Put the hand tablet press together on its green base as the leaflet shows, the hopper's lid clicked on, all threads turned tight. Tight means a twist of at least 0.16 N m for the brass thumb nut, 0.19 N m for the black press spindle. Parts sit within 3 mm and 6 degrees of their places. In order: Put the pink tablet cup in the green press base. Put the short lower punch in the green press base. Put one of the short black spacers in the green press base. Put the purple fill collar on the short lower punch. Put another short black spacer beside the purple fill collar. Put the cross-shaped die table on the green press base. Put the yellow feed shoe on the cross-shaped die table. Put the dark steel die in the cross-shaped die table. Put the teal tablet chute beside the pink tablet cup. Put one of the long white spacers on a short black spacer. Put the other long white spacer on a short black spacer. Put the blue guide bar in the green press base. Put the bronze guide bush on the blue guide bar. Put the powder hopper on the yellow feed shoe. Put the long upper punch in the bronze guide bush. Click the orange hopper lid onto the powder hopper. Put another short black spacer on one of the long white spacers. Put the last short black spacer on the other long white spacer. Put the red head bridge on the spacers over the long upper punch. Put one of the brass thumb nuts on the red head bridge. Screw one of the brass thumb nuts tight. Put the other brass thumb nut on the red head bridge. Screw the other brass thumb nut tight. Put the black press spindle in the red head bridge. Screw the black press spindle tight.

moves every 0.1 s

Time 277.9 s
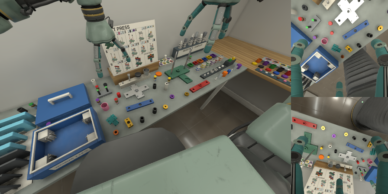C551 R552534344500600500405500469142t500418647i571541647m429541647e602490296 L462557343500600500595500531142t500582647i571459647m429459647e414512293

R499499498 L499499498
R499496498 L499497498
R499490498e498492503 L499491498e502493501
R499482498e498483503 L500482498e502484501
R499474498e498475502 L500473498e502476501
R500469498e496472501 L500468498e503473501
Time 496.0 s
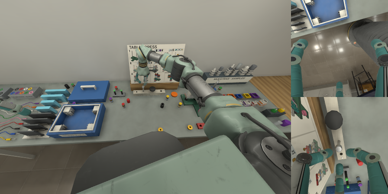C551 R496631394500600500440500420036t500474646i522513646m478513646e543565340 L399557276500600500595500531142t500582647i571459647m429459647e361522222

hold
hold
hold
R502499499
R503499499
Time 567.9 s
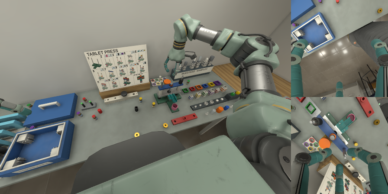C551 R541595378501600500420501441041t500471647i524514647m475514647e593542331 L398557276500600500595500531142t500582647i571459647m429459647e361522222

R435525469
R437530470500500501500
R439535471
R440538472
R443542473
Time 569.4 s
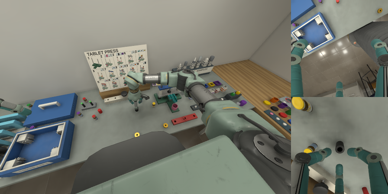C551 R483648352500600500420500441041t500471647i524514647m475514647e552579338 L399557276500600500595500531142t500582647i571459647m429459647e361522222

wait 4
R502498500
hold
hold
R502499499
hold
hold
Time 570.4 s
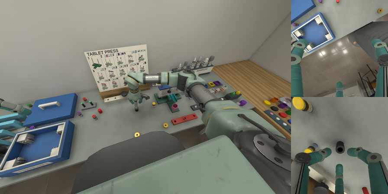C551 R484648352500600500420500441041t500471647i524514647m475514647e552579338 L399557276500600500595500531142t500582647i571459647m429459647e361522222

R501506499
R500514498
R500523498
R500526498t500505500i496498500m505498500
R500523499t500506500m505497500
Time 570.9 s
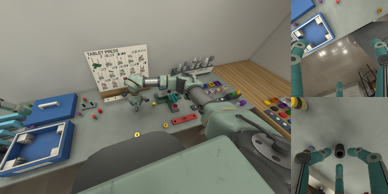C551 R483655352500600500420500441040t500472647i524514647m476514647e551583336 L399557276500600500595500531142t500582647i571459647m429459647e361522222

R500518498t500506500i496498500m505497500
R501509499t500506500i496498500m506497500
Rt500506500i496498500m506497500
Rt500506500i496497500m506497500
Rt500501500i496497500m501499499
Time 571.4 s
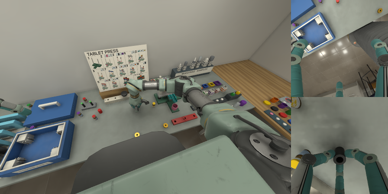C551 R483660351500600500420500441024t500481647i518511647m483511648e550586335 L399557276500600500595500531142t500582647i571459647m429459647e361522222

R501499499t500503499i498499499m504497498
Rt500506497i494497497m508494496
Rt500508497i493497497m509494496
R501497499t500507497
R501488499i494496497
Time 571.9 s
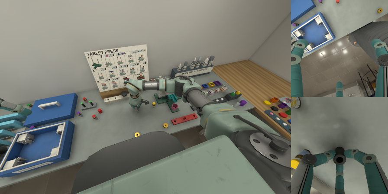C551 R483660351500600500420500441023t500482647i517510647m484510647e550586335 L399557276500600500595500531142t500582647i571459647m429459647e361522222

R502477500
R504461502
R507449503
R515437507
R524432512
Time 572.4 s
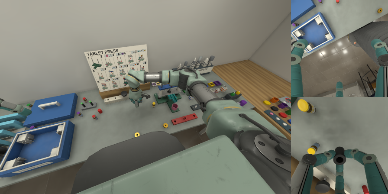C551 R485642353500600500420500441022t500482647i517510646m484510647e554575339 L399557276500600500595500531142t500582647i571459647m429459647e361522222

R533432518
R539436521t500507497i492496496m510493495
R546441525t500508497i491496496m511493495
R551446527500500500500t500506497i494497497m508494496
R555453530
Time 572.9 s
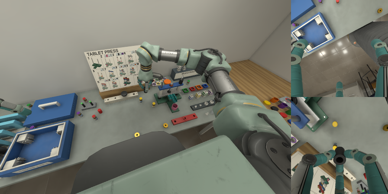C551 R504613364500600500420500441022t500482647i517510646m484510647e571555340 L399557276500600500595500531142t500582647i571459647m429459647e361522222

R557459531
R556468531
R551477528
R540490521
R527499514
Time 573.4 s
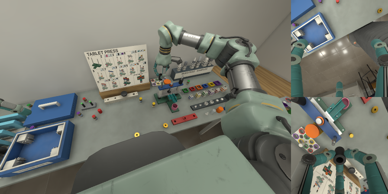C551 R528600377500600500420500441022t500482647i517510646m484510647e585545335 L398557276500600500595500531142t500582647i571459647m429459647e361522222

R514502507
R505501502
hold
hold
hold
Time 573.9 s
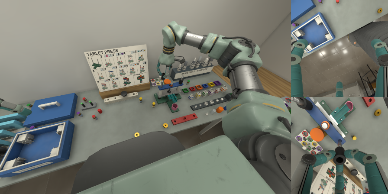C551 R531601379500600500420500441022t500482647i517510646m484510647e586545335 L399557276500600500595500531142t500582647i571459647m429459647e361522222

hold
hold
hold
R500499499
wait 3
R500504498
R500510498
R500515499
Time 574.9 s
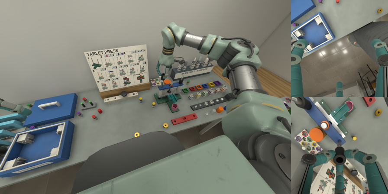C551 R531603379500600500420500441022t500482647i517510646m484510647e586546335 L399557276500600500595500531142t500582647i571459647m429459647e361522222

R501515499
R501516499
R501517499
R500519499
R500522499
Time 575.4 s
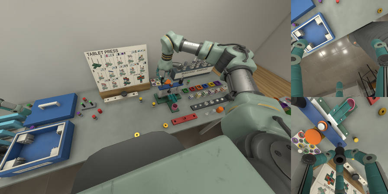C551 R531611379500600500420500441022t500482647i517510646m484510647e586551335 L399557276500600500595500531142t500582647i571459647m429459647e361522222

R500524498
R501524498
R501520499
R501514499
R501507499
